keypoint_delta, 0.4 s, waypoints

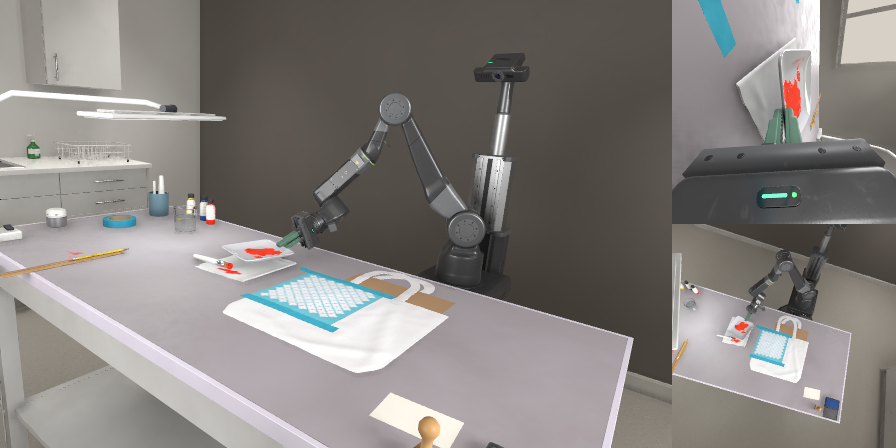R -140 401 1343, -71 42 -56, -33 -91 -26, 4. Camera 450, 2 23 97, 100 -7 0

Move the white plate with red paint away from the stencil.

R564494396528491465533499466
